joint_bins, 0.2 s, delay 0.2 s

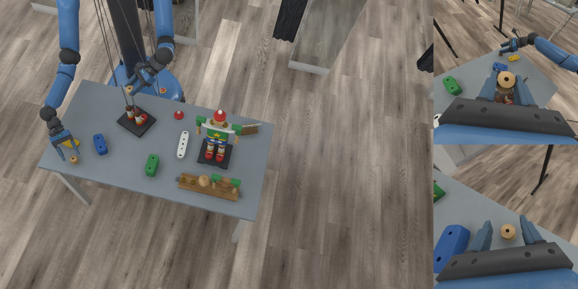R joints 25 29 60 45 -51 122, 732 -390 69, 79 23 -56, 27 -96 0, 59. L joints -9 33 103 49 -99 140, 599 -37 326, 23 -79 -57, -96 -27 0, 38. Torso joints 593. Base. Camera 1575 38 1637, -42 16 -89, 26 97 5

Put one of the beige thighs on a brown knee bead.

128 128 128 128 128 128 161 128 122 125 127 134 121 3 128 128 128 128
